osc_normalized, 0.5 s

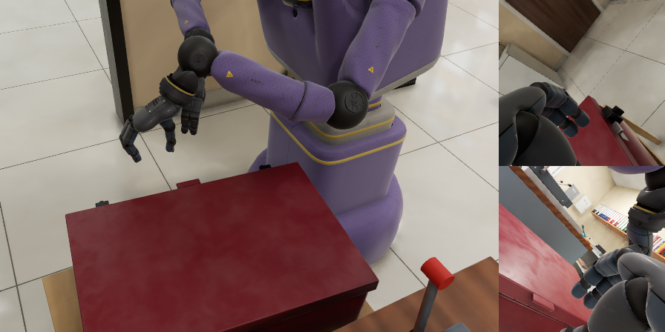R 568 188 223, 34 40 -85, 42 75 51, 33, tips 17 16 106, 26 64 107, 7 64 107. L 680 274 261, 0 13 -99, -100 9 1, 50, tips 16 -8 106, 26 -73 107, 7 -73 107. Camera 879 999 875, -37 -65 -66, -89 46 5

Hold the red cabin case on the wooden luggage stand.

[-0.005, 0.172, -0.160, 0.087, -0.232, 0.409, 0.21, 0.000, 0.000, 0.000, 0.000, 0.000, 0.000, 0.000, 0.000, 0.000, 0.564, -0.261, -0.010, 0.061, 0.005, -0.045, -0.21, 0.000, 0.000, 0.000, 0.000, 0.000, 0.000, 0.000, 0.000, 0.000]
